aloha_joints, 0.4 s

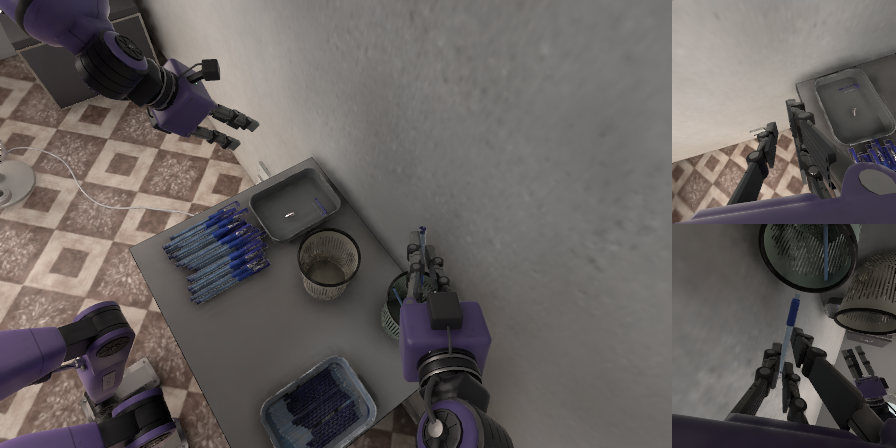R joints 33 72 0 111 -73 36 128, 631 -213 841, 57 72 -40, -82 55 -17, 9. L joints 111 90 -105 138 -154 57 96, 553 211 744, 60 -6 -80, -9 -100 0, 20. Torso joints 281. Camera 372 -296 1347, 33 34 -88, 82 -57 8
[1.940, 1.570, -1.829, 2.409, -2.690, 0.996, 1.669, 0.16, 0.583, 1.254, 0.003, 1.939, -1.280, 0.623, 2.226, 0.07, 0.281]

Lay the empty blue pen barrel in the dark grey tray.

[1.940, 1.570, -1.829, 2.409, -2.690, 0.997, 1.669, 0.16, 0.938, 1.293, -0.331, 1.996, -1.575, 0.757, 2.199, 0.00, 0.281]
